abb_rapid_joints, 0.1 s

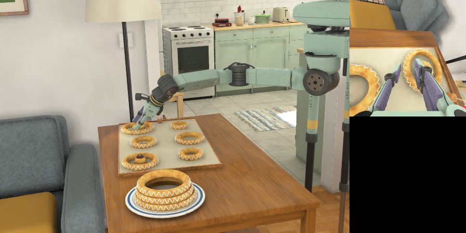R joints 72 88 -88 77 -131 75 39, 814 -476 65, 33 -58 -74, -55 -76 35, 33. Torso joints 617. Base. Camera 1523 1100 614, -47 -83 -29, -86 51 -5
MoveAbsJ [72.0,88.4,-87.8,77.4,-131.0,75.3,38.6], vmax, fine, tool0;
g_MoveTo 32.7;
Set_torso [617.2];
Set_base [0.0,0.0,0.0];

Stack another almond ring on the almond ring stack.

MoveAbsJ [70.4,87.0,-88.6,72.9,-131.9,72.4,37.4], vmax, fine, tool0;
